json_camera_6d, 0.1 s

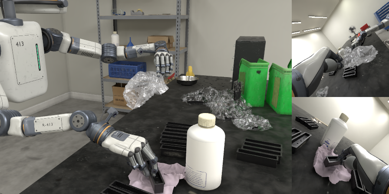R 4 198 694, 45 88 14, 77 -31 -55, 0, tips 4 52 121, 23 54 124, 8 64 128, -10 43 56, -22 42 51. L 60 -94 1098, 1 94 -35, 1 35 94, 0, tips 15 -48 124, 22 -58 128, 4 -44 123, -12 -47 122, -28 -49 110. Camera 425, -1 -96 -29
{"right": {"position": [0.004, 0.198, 0.694], "rotation": [0.441, -0.359, 0.822, 0.774, -0.311, -0.552], "gripper": 0.000, "thumb": [0.004, 0.052, 0.121], "index": [0.023, 0.054, 0.124], "middle": [0.008, 0.064, 0.128], "ring": [-0.010, 0.043, 0.056], "little": [-0.022, 0.042, 0.051]}, "left": {"position": [0.060, -0.094, 1.098], "rotation": [-1.000, 0.011, 0.003, 0.007, 0.350, 0.937], "gripper": 0.000, "thumb": [0.015, -0.048, 0.124], "index": [0.022, -0.058, 0.128], "middle": [0.004, -0.044, 0.123], "ring": [-0.012, -0.047, 0.122], "little": [-0.028, -0.049, 0.110]}}

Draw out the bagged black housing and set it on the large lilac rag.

{"right": {"position": [0.004, 0.202, 0.695], "rotation": [0.442, -0.359, 0.822, 0.774, -0.311, -0.552], "gripper": 0.000, "thumb": [0.012, 0.065, 0.117], "index": [0.022, 0.051, 0.123], "middle": [0.007, 0.053, 0.123], "ring": [-0.010, 0.043, 0.055], "little": [-0.021, 0.042, 0.051]}, "left": {"position": [0.060, -0.094, 1.098], "rotation": [-1.000, 0.010, 0.003, 0.007, 0.350, 0.937], "gripper": 0.000, "thumb": [0.018, -0.073, 0.113], "index": [0.019, -0.038, 0.119], "middle": [0.005, -0.041, 0.122], "ring": [-0.012, -0.048, 0.122], "little": [-0.028, -0.049, 0.110]}}
